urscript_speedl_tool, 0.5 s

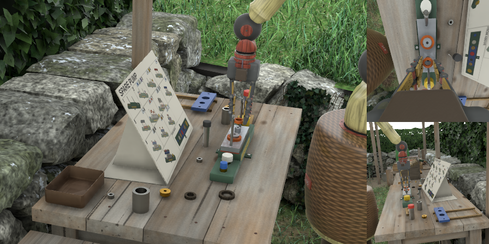R 206 684 1758, -1 100 1, -97 -1 25, 30. Base. Camera 804, 2 38 93, 100 -5 0

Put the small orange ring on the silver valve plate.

speedl(in_tool([-0.002, 0.000, 0.009, 0.00, 0.00, 0.00]), a=5)
rq_move(255)
set_base([0.000, 0.000, 0.000])
